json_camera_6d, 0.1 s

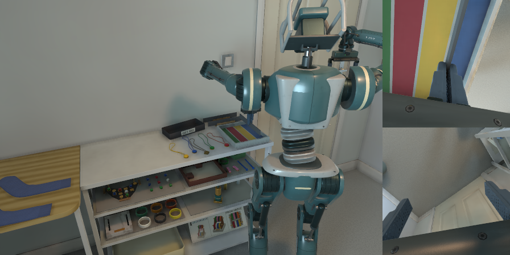R 781 -277 1455, 4 90 42, -99 -1 12, 110. L 353 -31 1678, 3 88 47, 95 -17 27, 3. Base. Camera 779, -4 -90 -42
{"right": {"position": [0.781, -0.277, 1.455], "rotation": [-0.111, 0.426, -0.898, -0.993, -0.007, 0.119], "gripper": 0.110}, "left": {"position": [0.353, -0.031, 1.678], "rotation": [-0.316, -0.434, 0.843, 0.948, -0.175, 0.266], "gripper": 0.003}, "base": [0.000, 0.000, 0.000]}

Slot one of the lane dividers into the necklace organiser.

{"right": {"position": [0.782, -0.276, 1.455], "rotation": [-0.111, 0.426, -0.898, -0.993, -0.007, 0.119], "gripper": 0.110}, "left": {"position": [0.353, -0.018, 1.683], "rotation": [-0.315, -0.442, 0.840, 0.948, -0.178, 0.262], "gripper": 0.000}, "base": [0.000, 0.000, 0.000]}
